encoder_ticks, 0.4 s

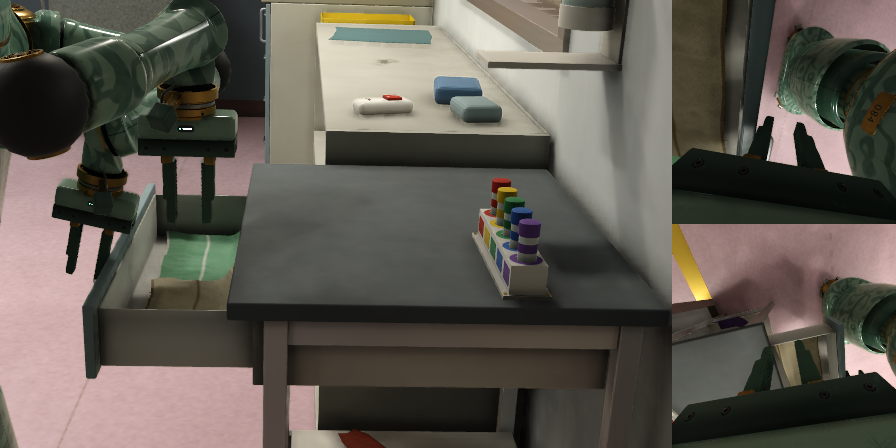R joints 120 47 -89 121 -117 115 127, 464 -180 891, 0 0 -100, -100 0 0, 30. L joints 100 17 -104 132 -124 94 -4, 287 41 731, -21 1 -98, -98 1 21, 29. Torso joints 152. Base. Camera 593 -1313 1258, 4 95 -32, 100 -3 3
3409,2582,1036,3428,721,3357,3490,30,3184,2242,867,3547,639,3119,2004,29,152,0,0,2048

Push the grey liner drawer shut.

3409,2581,1035,3426,721,3357,3489,30,3221,2245,826,3508,558,3106,1991,30,152,0,0,2048
